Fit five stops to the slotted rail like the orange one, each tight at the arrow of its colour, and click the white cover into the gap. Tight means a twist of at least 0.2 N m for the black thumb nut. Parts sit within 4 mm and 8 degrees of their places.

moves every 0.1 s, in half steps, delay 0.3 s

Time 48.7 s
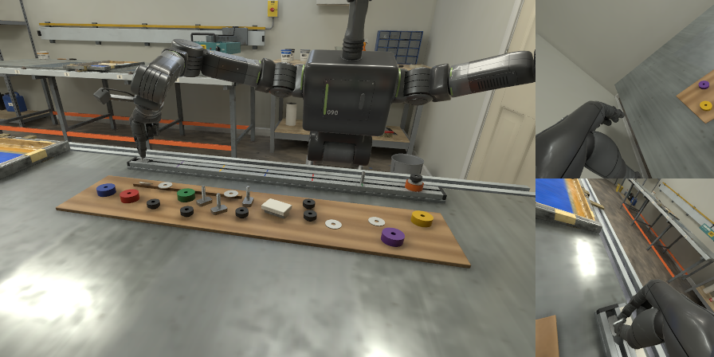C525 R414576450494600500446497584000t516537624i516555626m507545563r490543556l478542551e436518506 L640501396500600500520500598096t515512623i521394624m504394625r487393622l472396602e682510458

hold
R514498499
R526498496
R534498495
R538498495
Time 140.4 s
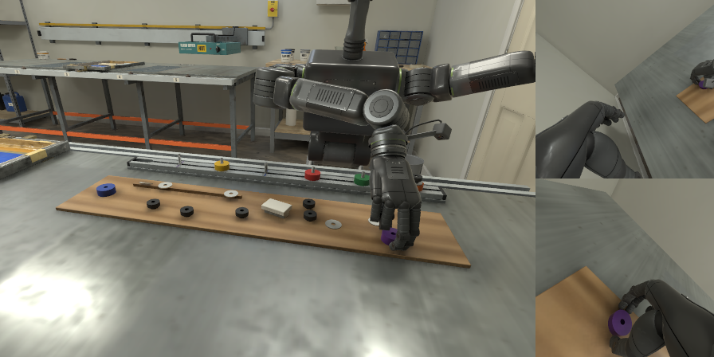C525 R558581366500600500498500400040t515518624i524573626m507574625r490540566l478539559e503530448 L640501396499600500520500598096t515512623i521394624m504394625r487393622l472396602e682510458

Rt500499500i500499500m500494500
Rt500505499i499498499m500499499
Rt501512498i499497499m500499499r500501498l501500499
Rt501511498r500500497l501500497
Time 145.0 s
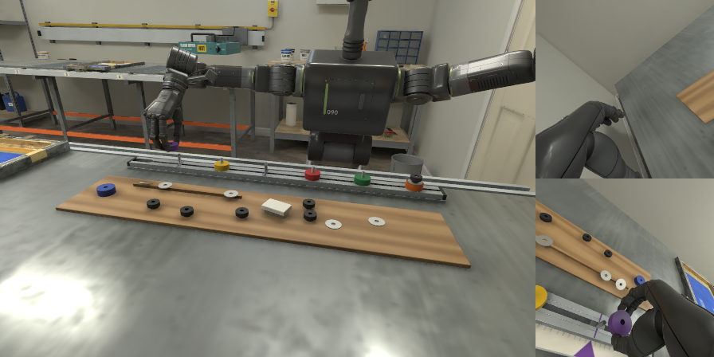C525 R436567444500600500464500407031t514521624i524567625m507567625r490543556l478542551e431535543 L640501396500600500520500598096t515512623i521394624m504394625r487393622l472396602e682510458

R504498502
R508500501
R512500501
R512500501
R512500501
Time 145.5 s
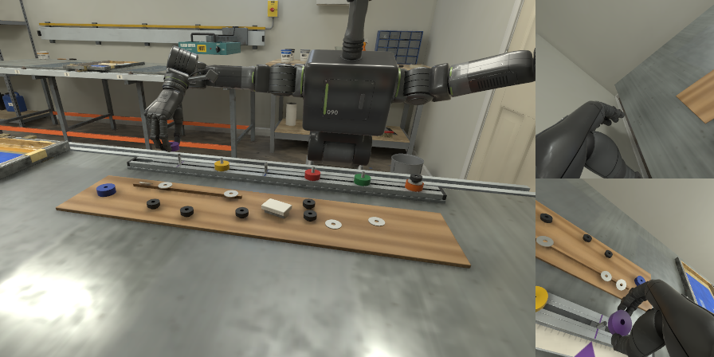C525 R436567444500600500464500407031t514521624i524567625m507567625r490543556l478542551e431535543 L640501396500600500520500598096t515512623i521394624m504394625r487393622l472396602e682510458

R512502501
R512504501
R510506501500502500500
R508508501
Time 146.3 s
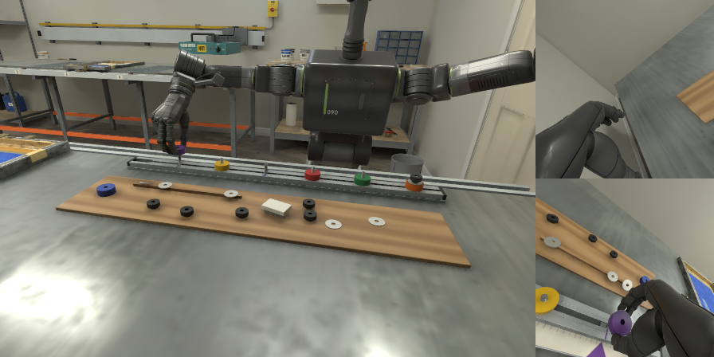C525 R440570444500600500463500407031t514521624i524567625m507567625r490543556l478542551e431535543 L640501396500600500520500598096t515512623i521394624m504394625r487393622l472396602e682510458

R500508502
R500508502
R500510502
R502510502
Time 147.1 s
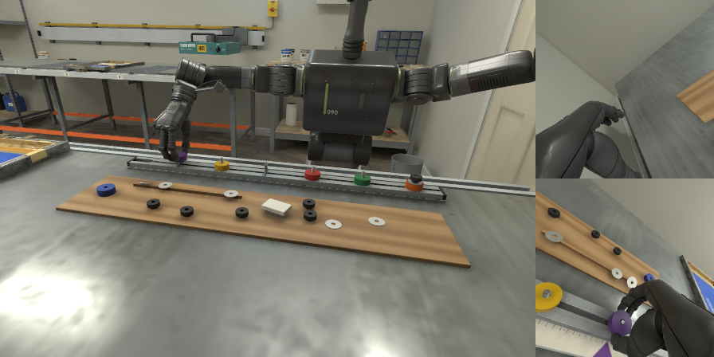C525 R441575444500600500463500407031t515521624i524567625m506567625r490543556l478542551e431535543 L640501396500600500520500598096t515512623i521394624m504394625r487393622l472396602e682510458

R502504502
hold
hold
Rt500511498i500494499
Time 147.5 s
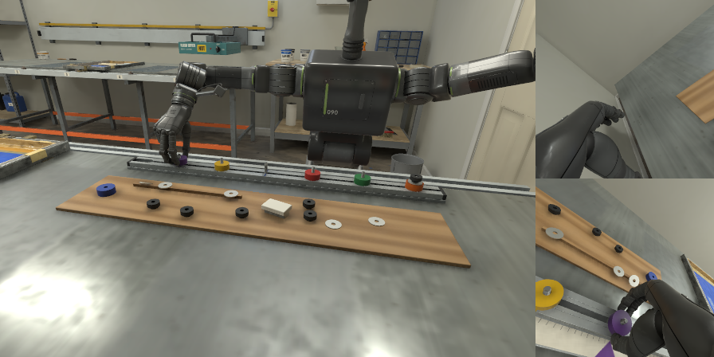C525 R441577444500600500463500407031t515521624i524567625m506567625r490543556l478542551e431535544 L640501396500600500520500598096t515512623i521394624m504394625r487393622l472396602e682510458

R500496502500504500500t500505499i500497499m500498499
R500496500500508500500t500499500i499500500m500501500
R502496500500508500500i499501500
R502496502500508500500t500498500i500502500m500502500
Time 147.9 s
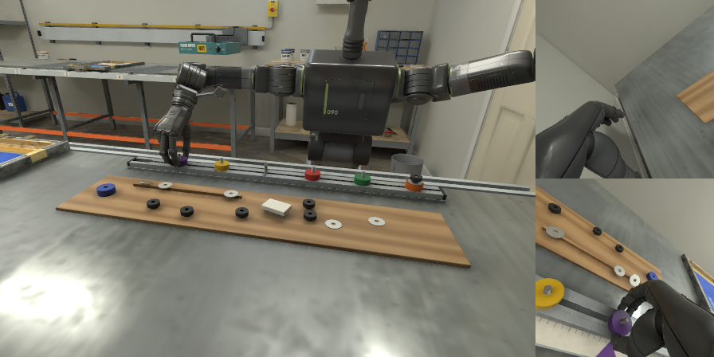C525 R441577444500600500462500407031t515521624i524567626m506567625r490543556l478542551e431535543 L640501396500600500520500598096t515512623i521394624m504394625r487393622l472396602e682510458

R500496502500510500500t500498500i500502500m500502500
R500490502500510500500t500497500i500503500m500504500
R500470502t500492500i500511500m500511500r500500503l500499501
R500448500t501488500i500515500m500515500r500497506l501498505
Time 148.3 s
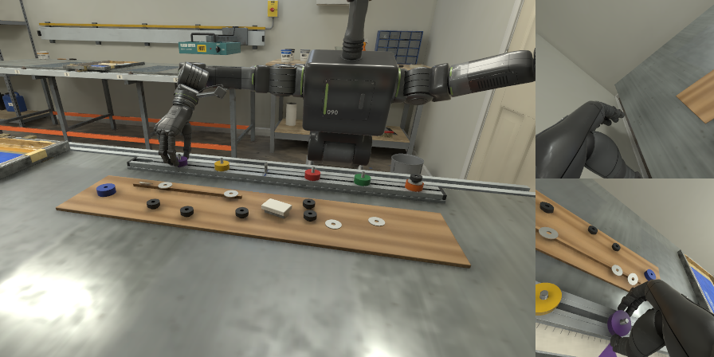C525 R441577444500600500456500410036t515519624i524569626m506569625r490543556l478542551e431535542 L640501396500600500520500598096t515512623i521394624m504394625r487393622l472396602e682510458

R491436491500504500500t501492500r500499504l500498504
R480434477500510500500r500498506l501499506
R458456451500520500500r500499505e494482442
R438480429500528500500r500498503l501499504e496476422
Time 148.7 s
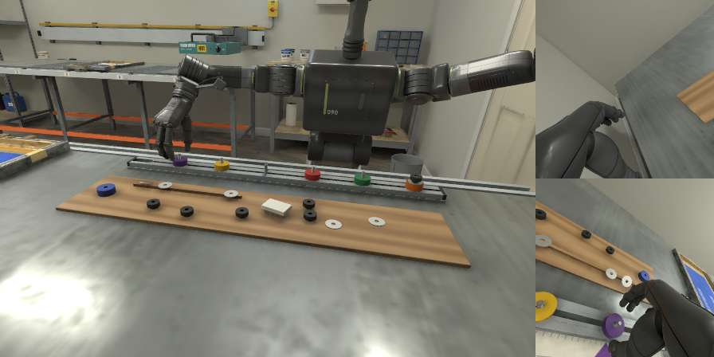C525 R440569443500600500453500412060t515508624i523583626m506583625r490541561l478540554e431534540 L640501396500600500520500598096t515512623i521394624m504394625r487393622l472396602e682510458

R425494415500532502500r500500502l500500502e501476412
R423498414500534502500e507480405
R421498412498536502500l500500501e513480403
R423498414498534502500
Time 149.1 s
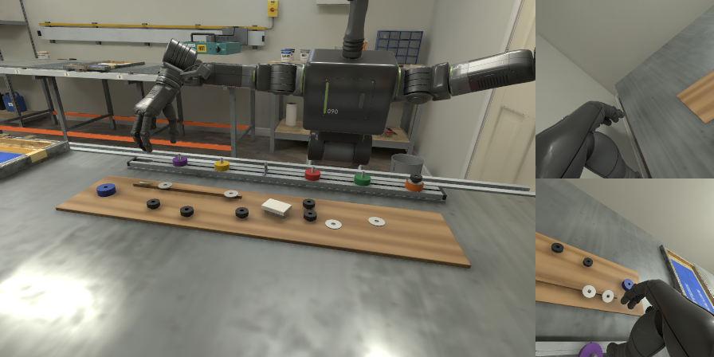C525 R429563430501600500439501421062t515508624i523585626m506585625r490540565l479539559e430530526 L640502396500600500520500598096t515512623i521394624m504394625r487393622l472396602e682510458

R430506421498532502500
R443516434498526502500
R461528459498518502500
R481534481
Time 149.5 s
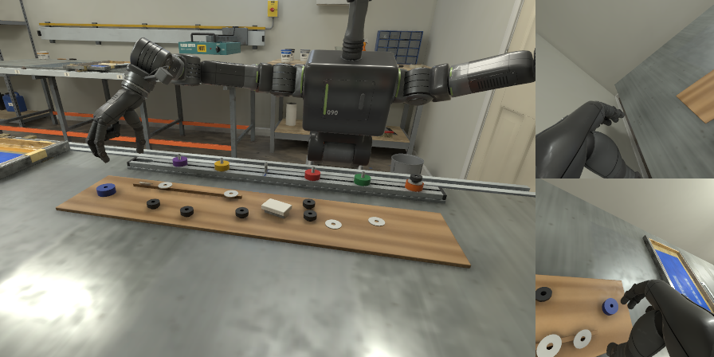C525 R414563412501600501422501438062t515508624i523585626m506585625r490540566l478539560e434527506 L640501396500600500520500598096t515512623i521394624m504394625r487393622l472396602e682510458

R494524496
hold
hold
hold
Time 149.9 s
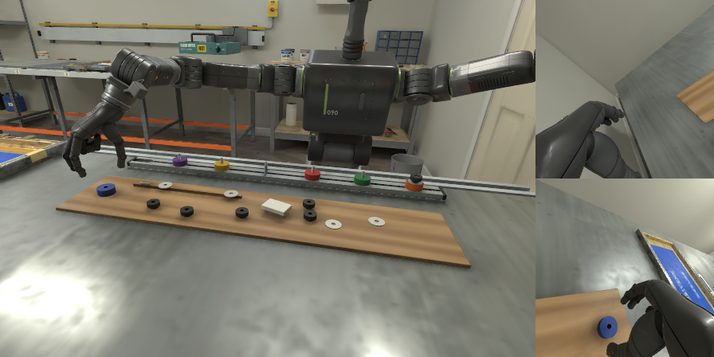C525 R408569406500600500417500444062t515508624i523585626m506585625r490540566l478539560e436528499 L640501396500600500520500598096t515512623i521394624m504394625r487393622l472396602e682510458

R500514502t500503500i500498500m500497500
R500530502t500506500i500496500m500495500
R500540502i500496500
R500540502500502500500t500505500i500495500m500495500
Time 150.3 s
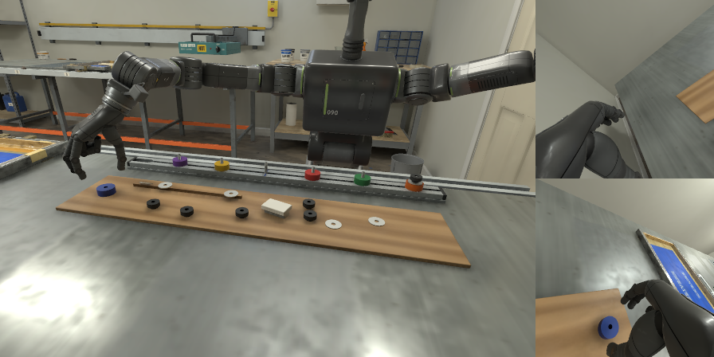C525 R408570406500600500417500444061t515508624i523585626m506585625r490540566l478539560e436528500 L640501396500600500520500598096t515512623i521394624m504394625r487393622l472396602e682510458

R500534502t500504500i500495500m500495500
R500526502t499504500i500495500m500495500
R502512502t499504500i500495500m501495500
Rt500504500i500495500m501495500
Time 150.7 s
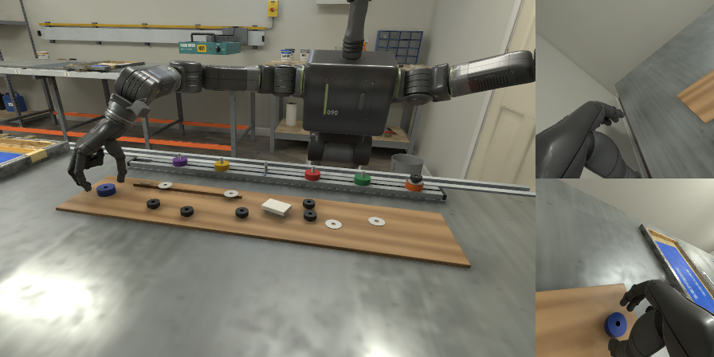C525 R408579406500600500417500445049t516515624i523579626m506578625r490540566l478539560e436531500 L640501396500600500520500598096t515512623i521394624m504394625r487393622l472396602e682510458

R500498502t500504500i500494500m500495500
Rt500504500i500494500m500495500
Rt500504500i500494500m500495500
Rt500504500i500494500m500495500
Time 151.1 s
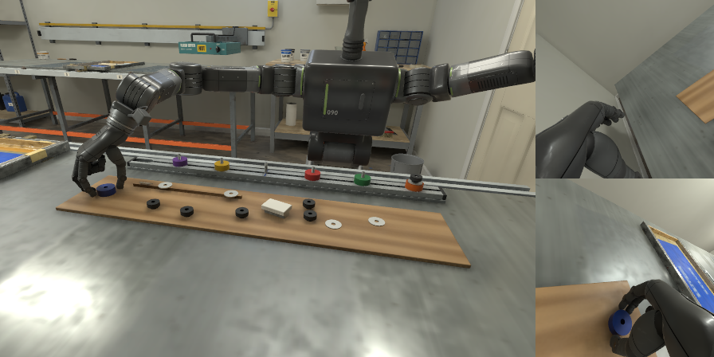C525 R408581406500600500417500445038t515519624i523573626m507572625r490540566l478539560e436532500 L640501396500600500520500598096t515512623i521394624m504394625r487393622l472396602e682510458

Rt500502500i500498500m500499500
Rt501507499i500497499m500498499r500500499l501500499
Rt501511498i499496498m500497498r500500497l501500497
hold
Rt501512498i499494499m500495499r500500497l501500497
R502482502r500500497l501501497
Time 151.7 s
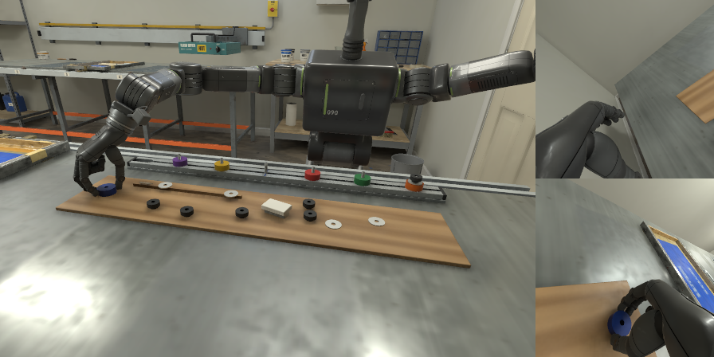C525 R408581406500600500417500445032t515521624i524568626m507569625r490540565l479539559e436532500 L640501396500600500520500598096t515512623i521394624m504394625r487393622l472396602e682510458

R502458502t501511498i500493499
R502432502m499494498r500500497l500500498
R506418504r500501497l500500498
R529426510
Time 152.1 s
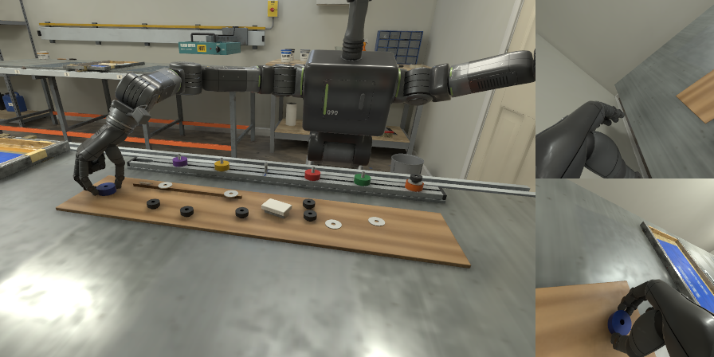C525 R408579406500600500417500445031t515522624i524569626m507569626r490540561l479540555e436532500 L640501396500600500520500598096t515512623i521394624m504394625r487393622l472396602e682510458

R562448521
R591472531r500501498l500501498
R605486536e494488523
R609494538
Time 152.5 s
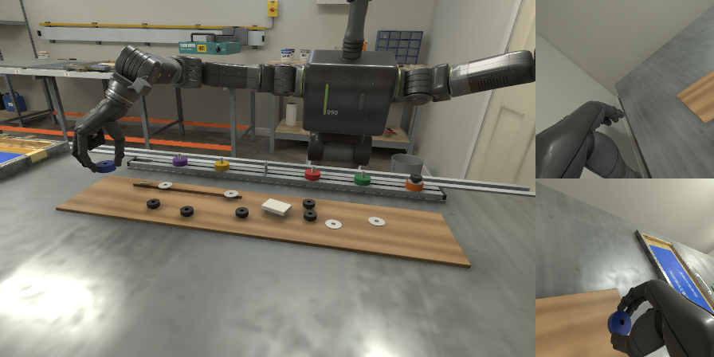C525 R414564408500600500417500445031t515522624i524568626m506568625r490541558l479540553e436527501 L640501396500600500520500598096t515512623i521394624m504394625r487393622l472396602e682510458

R609498536r500501499l500501499
R607500536
R609498536
R611498538
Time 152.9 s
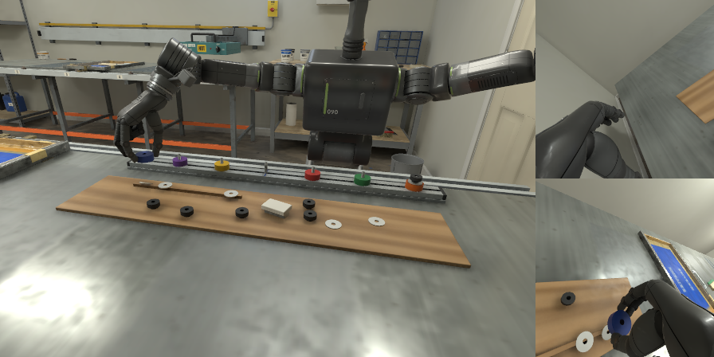C525 R435563415499600499417499445031t515522624i524568626m506568625r490542557l478541551e435525506 L640501396500600500520500598096t515512623i521394624m504394625r487393622l472396602e682510459

R611498538
R611498538
R609500536e517484461
R609500536e522482452
